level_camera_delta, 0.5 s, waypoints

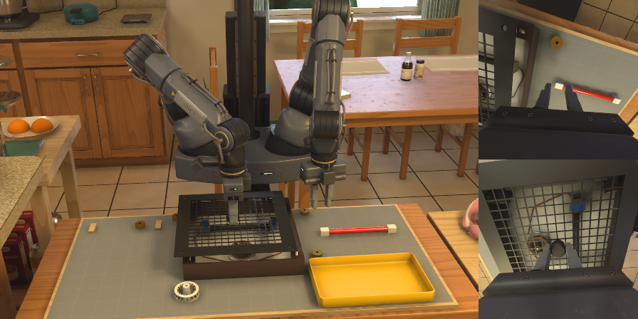R -29 739 1197, 0 100 0, -5 0 100, 29. L 204 744 1260, -1 100 0, 97 1 24, 28. Base. Camera 1592, -1 44 90, 100 2 0

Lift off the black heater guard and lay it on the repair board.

R375500462500500500471 L453503497500574499499
